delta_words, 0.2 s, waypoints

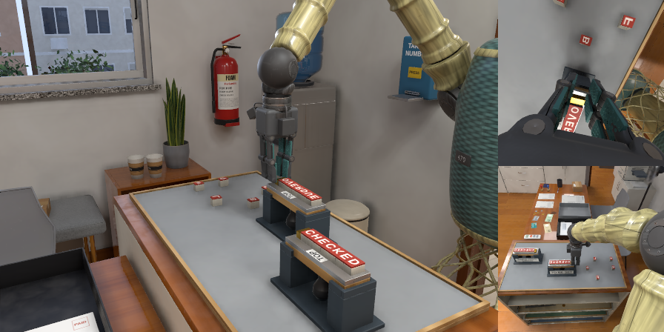R 60 316 946, 0 100 0, 88 0 47, 25. Camera 445, 0 31 95, 100 1 0

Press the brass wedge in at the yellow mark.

R down 4 away 1 tipaway 0 close 25
